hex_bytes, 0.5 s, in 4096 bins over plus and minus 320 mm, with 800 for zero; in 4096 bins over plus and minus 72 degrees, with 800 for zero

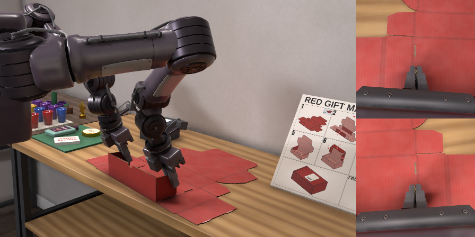R 2 498 1142, 31 91 28, 68 0 -73, 2. L -147 498 1322, 33 91 25, 60 0 -80, 2. Base. Camera 543, 1 26 96, 100 -3 0

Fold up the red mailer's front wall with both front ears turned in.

7A77017DB9F38023D5F7D7AC9027D760C800C2EF7A800800800
